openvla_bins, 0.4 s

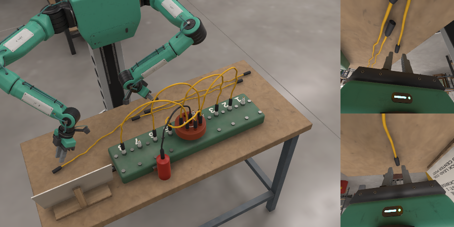R -486 194 1575, -33 85 42, 64 52 -56, 25. L -112 -89 1821, 41 32 86, -71 -48 51, 25. Base. Camera 1320, -5 -69 -72

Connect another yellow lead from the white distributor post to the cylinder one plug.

128 128 129 128 128 128 58 128 129 129 128 128 128 58 128 128 128
